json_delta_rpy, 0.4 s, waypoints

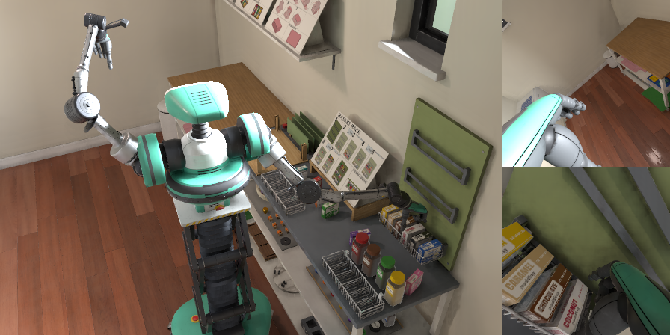R -321 -782 174, -21 -5 -98, 6 -100 4, 69, tips 15 -10 124, 15 103 124, 7 44 74, -10 40 66, -22 39 59. L 393 267 793, 0 0 -100, -100 0 0, 96, tips 15 12 123, 21 -106 124, 4 -106 125, -13 -107 122, -28 -104 102. Base. Camera -1457 252 1543, 77 -23 -60, -32 -95 -4

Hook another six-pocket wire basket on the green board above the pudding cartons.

{"right": {"position": {"x": -7.8, "y": 106.5, "z": 43.4}, "rotation": {"roll": 0.1, "pitch": 0.0, "yaw": 0.0}, "thumb": {"thumb_x": 0.8, "thumb_y": 0.4, "thumb_z": 0.6}, "index": {"index_x": 0.1, "index_y": 0.7, "index_z": -0.1}, "middle": {"middle_x": 0.0, "middle_y": 0.1, "middle_z": -0.5}, "ring": {"ring_x": -0.1, "ring_y": -0.2, "ring_z": -0.3}, "little": {"little_x": 0.3, "little_y": 0.7, "little_z": 0.6}}, "left": {"position": {"x": 0.2, "y": 0.5, "z": -0.2}}, "base": {"forward": -0.1, "left": 0.0, "turn_left": 0.0}}
